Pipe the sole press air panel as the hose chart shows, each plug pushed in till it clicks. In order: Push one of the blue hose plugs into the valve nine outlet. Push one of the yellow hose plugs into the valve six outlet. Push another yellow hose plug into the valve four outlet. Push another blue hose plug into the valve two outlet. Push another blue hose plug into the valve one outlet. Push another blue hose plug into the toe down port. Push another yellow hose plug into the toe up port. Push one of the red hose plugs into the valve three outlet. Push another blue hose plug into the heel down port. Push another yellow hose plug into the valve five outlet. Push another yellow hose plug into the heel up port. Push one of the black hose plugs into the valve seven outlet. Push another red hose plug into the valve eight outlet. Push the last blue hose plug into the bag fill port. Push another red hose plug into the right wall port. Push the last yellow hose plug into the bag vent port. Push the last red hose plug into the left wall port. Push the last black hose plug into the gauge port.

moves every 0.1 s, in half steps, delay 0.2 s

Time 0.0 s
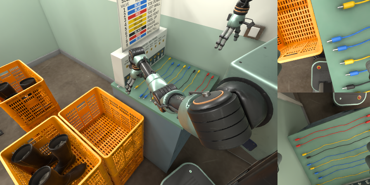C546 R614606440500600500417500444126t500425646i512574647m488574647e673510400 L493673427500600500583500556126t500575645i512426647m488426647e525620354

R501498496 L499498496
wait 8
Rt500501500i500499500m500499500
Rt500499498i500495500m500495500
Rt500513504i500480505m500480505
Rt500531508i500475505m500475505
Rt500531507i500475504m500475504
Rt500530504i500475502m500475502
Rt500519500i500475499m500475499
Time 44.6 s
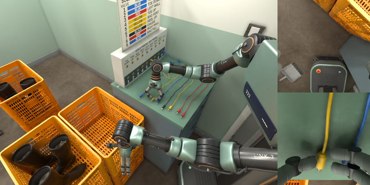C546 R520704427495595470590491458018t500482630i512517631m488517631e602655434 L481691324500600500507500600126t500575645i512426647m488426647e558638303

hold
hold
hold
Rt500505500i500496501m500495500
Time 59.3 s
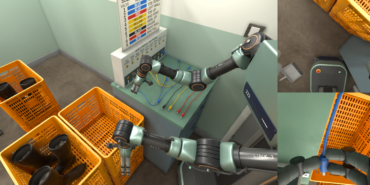C546 R490684433473596509461498408006t500487629i512510630m488512631e581653417 L481691324500600500507500600126t500575645i512426647m488426647e558638303

R521510623504526499500
R515510614502526499500
R506506579502520501500
R500502537502512501500t500515490i500488493m500485492
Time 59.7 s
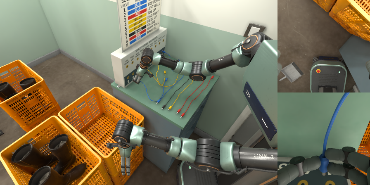C546 R495686459476596516445500417006t500487629i512510630m488512631e585648432 L481691324500600500507500600126t500575645i512426647m488426647e558638303

R500498506t500517488i500487492m500484490
Rt500514491i500489494m500486493
Rm500486492
hold
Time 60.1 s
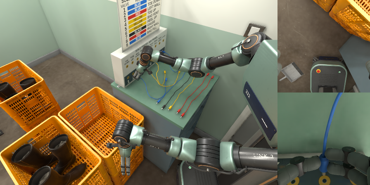C546 R495687467477596518439500421006t500487629i512510630m488512631e584645437 L481691324500600500507500600126t500575645i512426647m488426647e558638303

R502498499t500515490
hold
R493492506497498497500
R487488512496496495500
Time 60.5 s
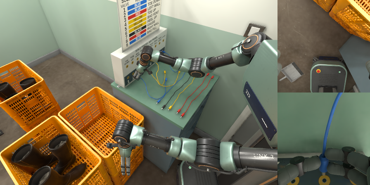C546 R495687467477596518439500421006t500487630i512510631m488511631e584645437 L481691324500600500507500600126t500575645i512426647m488426647e558638303

R487490512497496497500
R490498507
R493502504
R495502504
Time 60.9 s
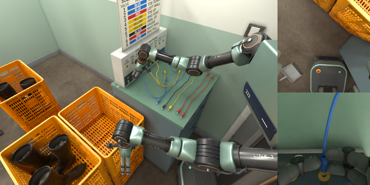C546 R492686469479597515441500420006t500487630i512510631m488511631e580642437 L481691324500600500507500600126t500575645i512426647m488426647e558638303

R495500506
R492498507
R490498507
R488498510t500516490i500488493m500485492
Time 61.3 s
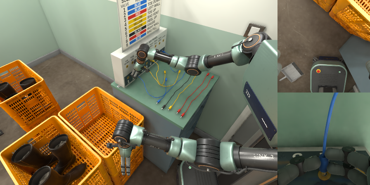C546 R490687471479597515441500420006t500487630i512510631m488512631e578641436 L481691324500600500507500600126t500575645i512426647m488426647e558639303

R487496512t500517488i500487491m500483490
R487496512t500519486i500485490m500482489
R485496513t500520485i500484489m500481488
R484496515
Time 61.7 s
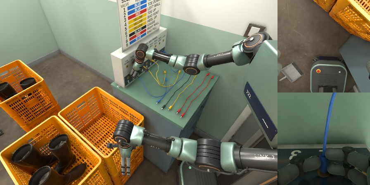C546 R489687472480597515441500420006t500488630i512510631m488512631e575638436 L481691324500600500507500600126t500575645i512426647m488426647e558638303

R483496513
hold
hold
hold
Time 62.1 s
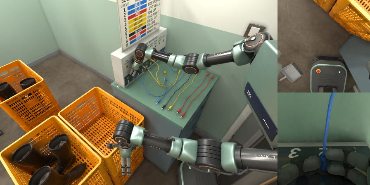C546 R488687473480597515440500420006t500488630i512510631m488512631e573637435 L482691323500600500507500600126t500575645i512426647m488426647e558638303

R495496506t500518487i500486491m500483490
R500498500t500509493i500494495m500492494
R507498496t500498499i500504499m500502498
R512496492t500494500i500507500m500505499
R517486487i500508501m500506500
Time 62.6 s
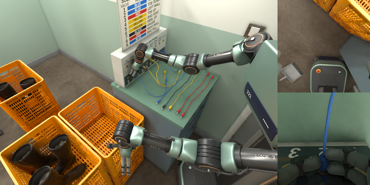C546 R488687473479597515441500420006t500487630i512510631m488512631e574637435 L481691324500600500507500600126t500575645i512426647m488426647e558638303

R520474484t500495501m500505501
R522466481500492500500t500498500i500502500m500502500
R526466476498482501500
R542464457496464501500
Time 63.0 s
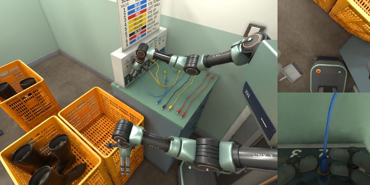C546 R490686471479597516441500420018t500482629i512517631m488517630e578640437 L481691324500600500507500600126t500575645i512426647m488426647e558639303

R562462434496448501500t500501500
R575468420494438502500
R577480413494436502500
R573496414494436502500
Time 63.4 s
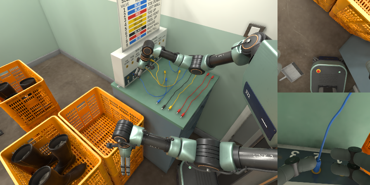C546 R498679462475596509460498408019t500481629i512517631m488517630e588643441 L481691324500600500507500600126t500575645i512426647m488426647e558638303

R571506415494434502500
R567516416494434502500
R562522419494434502500
R557532425496434499500
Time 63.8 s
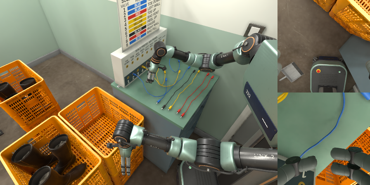C546 R512677445473596494504495400018t500482629i512517631m488517630e604645448 L481691324500600500507500600126t500575645i512426647m488426647e558638303

R553540432496434499500
R545552441496436499500
R537558450496438499500
R524550468498454499500
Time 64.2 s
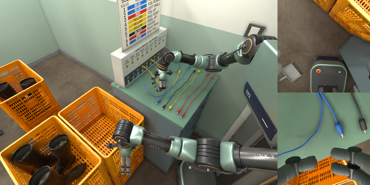C546 R524683430479596480548493413018t500482629i512517631m488517630e613648448 L481691324500600500507500600126t500575645i512426647m488426647e558638303

R512538484498468501500
R505520494
hold
hold
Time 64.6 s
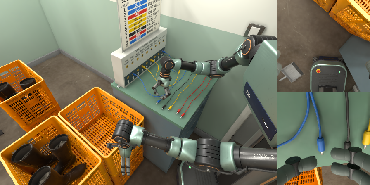C546 R530694422487595472575491435018t500482629i512517631m488517630e615653441 L481691324500600500507500600126t500575645i512426647m488426647e558638303

hold
R502514499
R502530499502502499500
R504536499
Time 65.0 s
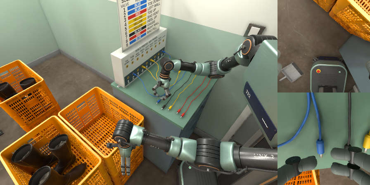C546 R530695422488595472576491436018t500482629i512517631m488517630e616653441 L481691324500600500507500600126t500575645i512426647m488426647e558638303

R504532499
R502526499
R501518498
R501508498
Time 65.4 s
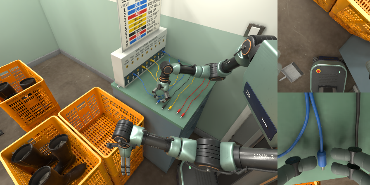C546 R530703423488595472576491435018t500482629i512517631m488517630e616655438 L481691324500600500507500600126t500575645i512426647m488426647e558638303

hold
hold
Rt500505500i500496500m500495500
hold
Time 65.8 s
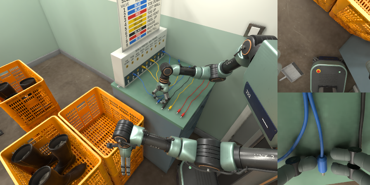C546 R530705422488595473576491435018t500482629i512517630m488517630e616656437 L481691324500600500507500600126t500575645i512426647m488426647e558638303

Ri500496501
Rt500503500i500496501m500495500
Rt500498500i500496501m500501500
Ri500496501m500501500
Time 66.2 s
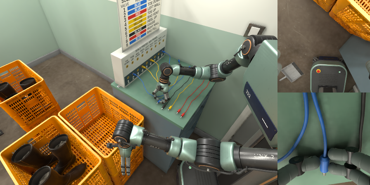C546 R530705423488595473576491435009t500487629i512513630m488513631e616656437 L481691324500600500507500600126t500575645i512426647m488426647e558638303

Ri500496501
Rt500501500i500501501m500499500
Rt500508496i500496498m500493497
Rt500516490i500490494m500487493
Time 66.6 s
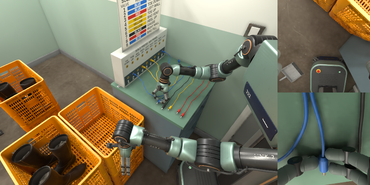C546 R530704423488595473576491435010t500484630i512510630m488513631e616656437 L481691324500600500507500600126t500575645i512426647m488426647e558638303

Rt500519486i500486491m500484490
Rt500518487
R502492499i500485491
R504478501t500519487
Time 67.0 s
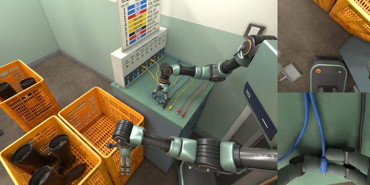C546 R530705423488595473576491435006t500487629i512510630m488512630e616656437 L481691324500600500507500600126t500575645i512426647m488426647e558638303

R502470499t500517488i500486492m500484491
R501474496500502500500t500514491i500489494m500487493
R485472477502510501500
R461462451502520501500m500487493
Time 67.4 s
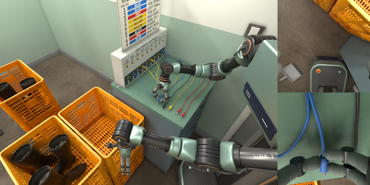C546 R530701423488595473576491435006t500488629i512509630m488512630e617655438 L481691324500600500507500600126t500575645i512426647m488426647e558638303

R437456427504528501500t500515490m500486493
R424458416504532501500t500514491m500487493
R418462411504534501500
R414466412504536501500
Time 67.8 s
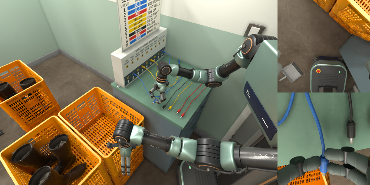C546 R521694413483596477565493424006t500488629i512509630m488512631e609659429 L481691324500600500507500600126t500575645i512426647m488426647e558638303

R410468418506540500500
R405470424507544502500t500516489i500488492m500485492
R405472438507548502500t500518488i500486492m500484491
R409474458509552502500t500519486i500485490m500482490
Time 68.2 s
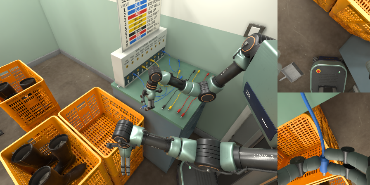C546 R502688396478596485543496410006t500488629i512509630m488512631e591661403 L481691324500600500507500600126t500575645i512426647m488426647e558638303

R419478486509554502500
R436484515509552502500t500520486i500484490
R457490552507550502500
R473492587507552502500
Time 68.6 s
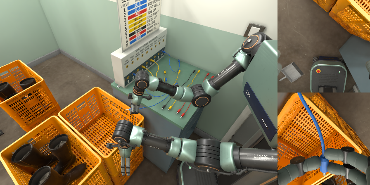C546 R484683389475597499508501400005t500488630i512509631m488512631e575653387 L481691324500600500507500600126t500575645i512426647m488426647e558638303

R491498611507550502500t500519486i500485490
R504502622507542502500t500515489i500487492m500485491
R515504623506534500500t500515490i500488493m500485492
R521506623504530501500
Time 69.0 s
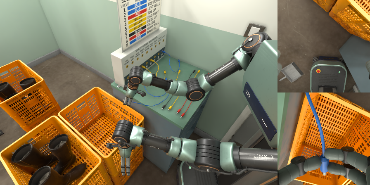C546 R478683408476596512473506404005t500488630i512509631m488512632e569648394 L481691324500600500507500600126t500575645i512426647m488426647e558639303

R526506617504528501500
R528508619504526501500
R526508619504526501500
R521510617504526501500
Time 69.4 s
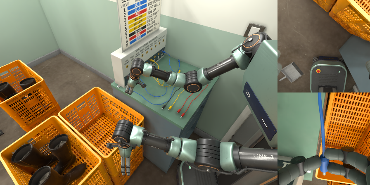C546 R482684433480596520453509412005t500488630i512509631m488512632e571648409 L481691324500600500507500600126t500575645i512426647m488426647e558639303

R514508592504520499500
R507504552502512499500
R501502518t500516489i500487492m500485491
Rt500515489i500488492
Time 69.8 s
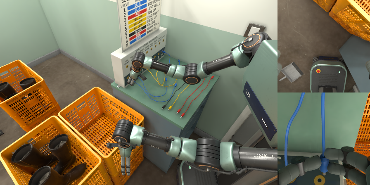C546 R486687455484595526440511421005t500488630i512509631m488512632e573645422 L481691324500600500507500600126t500575645i512426647m488426647e558639303

hold
Rm500485492
hold
hold
hold
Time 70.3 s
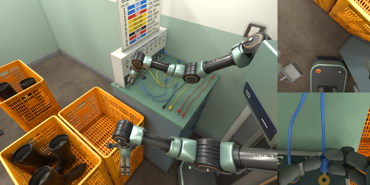C546 R486687456484595526439511422005t500488630i512509631m488512632e573644423 L481691324500600500507500600126t500575645i512426647m488426647e558638303

R503496495
hold
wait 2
R495492504503502503500
R488490510504506505500
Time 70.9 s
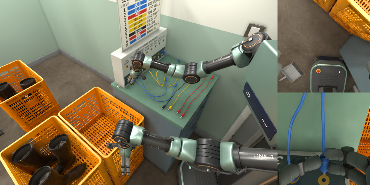C546 R486687456484595526439511422005t500488630i512509631m488512632e573644423 L481691324500600500507500600126t500575645i512426647m488426647e558638303

R487492512504506505500
R490498509
R493502506
R495502506
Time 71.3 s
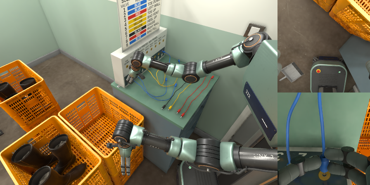C546 R484686458482594528436511423005t500488630i512509631m488512632e571643423 L481691324500600500507500600126t500575645i512426647m488426647e558638303

R495500506
R492498507
R490496507
R488494510t500516489i500487492m500485491
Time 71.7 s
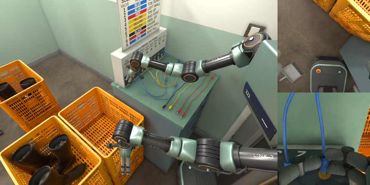C546 R482687459482594528436511424005t500488630i512509631m488512632e570641423 L481691324500600500507500600126t500575645i512426647m488426647e558638303

R487496512t500518487i500486491m500483490
R485496513t500519485i500484489m500482488
R483494513t500520484m500481488
R482494516i500483489
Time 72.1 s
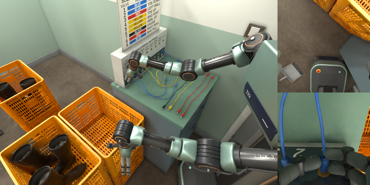C546 R480688460483594528436511424005t500488630i512509631m488512632e567639423 L481691324500600500507500600126t500575645i512426647m488426647e558638303

R482494516
hold
hold
hold
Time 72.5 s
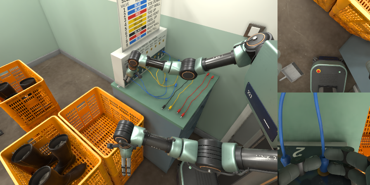C546 R479687461483594528436511424005t500488630i512509631m488512632e565637423 L482691323500600500507500600126t500575645i512426647m488426647e558638303

hold
R495496504t500520485i500484489
R500496500t500515489i500489492m500486492
R505496494t500503496i500500497m500497496
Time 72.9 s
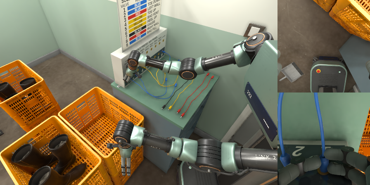C546 R479687461483594528436511424005t500488630i512509631m488512632e565636423 L482691323500600500507500600126t500575645i512426647m488426647e558638303

R510494491t500495500i500507500m500504499
R516484485t500494500i500509500m500505499
R521474479t500493500i500509500m500506500
R522468481500504500500t500496500i500504500m500503500
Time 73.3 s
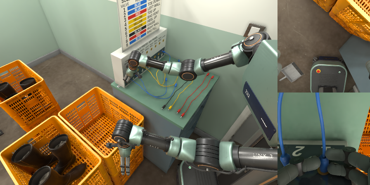C546 R480687461482594528436511424009t500486629i512512630m488513630e567639423 L481692324500600500507500600126t500575645i512426647m488426647e558638303

R525470485499512502500t500499500
R542470481495524506500
R568472476492536507500t500501500i500499500
R594480473490546507500
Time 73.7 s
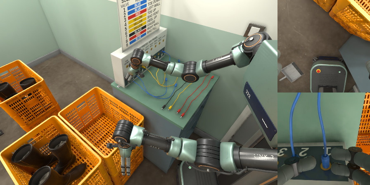C546 R484682457482594529432509427019t500481630i512518630m488517630e570642423 L481691324500600500507500600126t500575645i512426647m488426647e558639303

R607492473490548507500
R614504477490550507500
R613512482492550507500
R610520485493546506500
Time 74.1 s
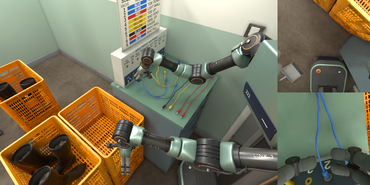C546 R503679452485595527413500451018t500482630i512517630m488517630e584650427 L481691324500600500507500600126t500575645i512426647m488426647e558638303

R611526487495546506500
R612532490497544505500
R606536492499542502500
R590544495499540502500
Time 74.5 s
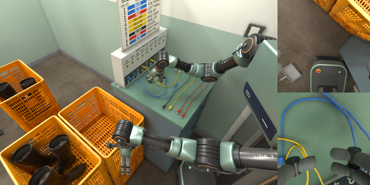C546 R525683449489595528402494482018t500482630i512517630m488517630e604655435 L481691324500600500507500600126t500575645i512426647m488426647e558638303

R572546498499536504500
R544538500501524504500
R520524498501512502500
R505512496
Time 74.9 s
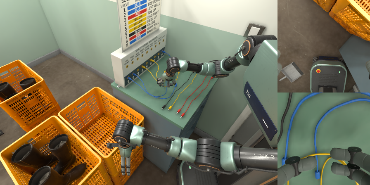C546 R543692449494595530401491508018t500482630i512517630m488517630e622653442 L481691324500600500507500600126t500575645i512426647m488426647e558638303

hold
R501498498
hold
hold
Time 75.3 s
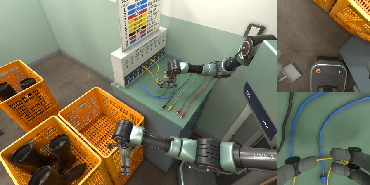C546 R543695449495595530401491512018t500482630i512517630m488517630e624654441 L481691324500600500507500600126t500575645i512426647m488426647e558638303

hold
R501514498499496498500
R501532498499492498500
R504538499
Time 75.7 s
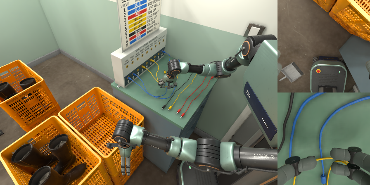C546 R544695449495595530401491511018t500482630i512517630m488517630e625653441 L481691324500600500507500600126t500575645i512426647m488426647e558638303

R502532499500496500500
R501524498
R501518498
hold
